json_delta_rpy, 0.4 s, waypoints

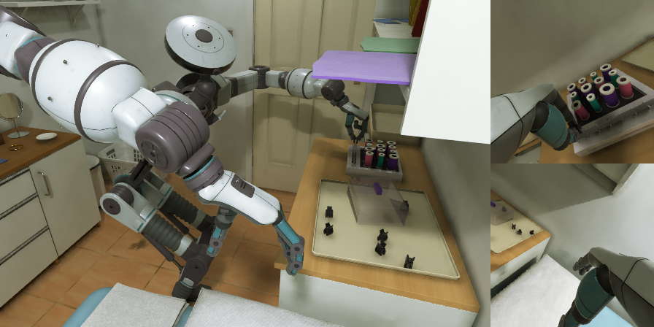R 472 -685 290, 0 0 -100, 100 0 0, 119, tips 21 -14 152, 30 130 154, 6 130 155. L 773 408 97, 7 -1 -100, -100 1 -7, 0, tips 21 -45 153, 24 -72 155, 8 -55 79. Base. Camera 551 -1133 701, -18 87 -45, 98 20 0

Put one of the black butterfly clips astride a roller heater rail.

{"right": {"position": {"x": 0.1, "y": 0.0, "z": 0.0}}, "left": {"position": {"x": 0.1, "y": -0.2, "z": -18.0}, "rotation": {"roll": -0.4, "pitch": -0.6, "yaw": 1.5}, "thumb": {"thumb_x": 1.0, "thumb_y": -10.6, "thumb_z": -3.1}, "index": {"index_x": 1.8, "index_y": 11.6, "index_z": -3.9}, "middle": {"middle_x": 0.0, "middle_y": 0.5, "middle_z": 0.1}}, "base": {"forward": 0.1, "left": -0.2, "turn_left": 0.0}}
